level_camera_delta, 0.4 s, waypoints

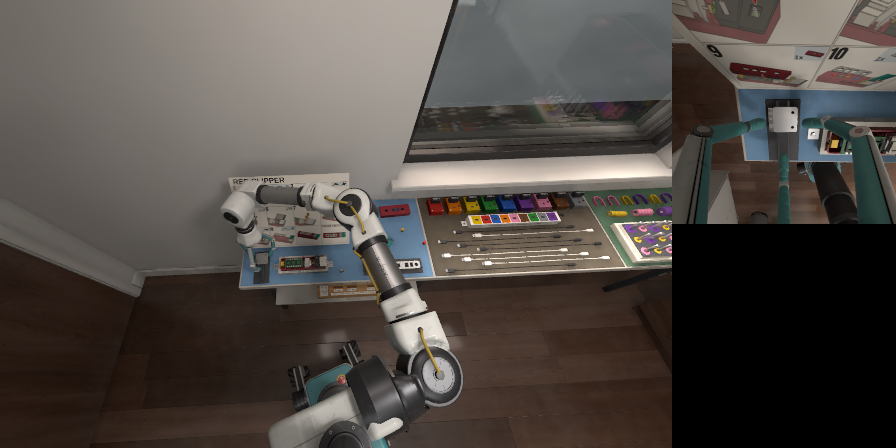R -288 964 394, 1 99 -14, 90 -7 -43, 63, tips 0 -38 199, 33 19 199, -33 19 199. Base. Head -22 60. Camera 1005, 0 87 49, 100 0 0

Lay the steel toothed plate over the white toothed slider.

R499522499500499500501t500500500i501500500m499500500 B500500500
